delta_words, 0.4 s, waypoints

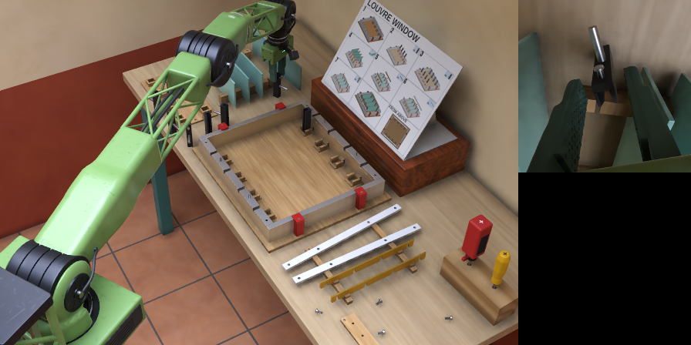R 49 1430 1952, 0 100 -1, -60 0 -80, 34. Base. Camera 1493, 0 69 73, 100 1 0

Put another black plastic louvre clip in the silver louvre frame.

R down 17 tipaway 0 close 34
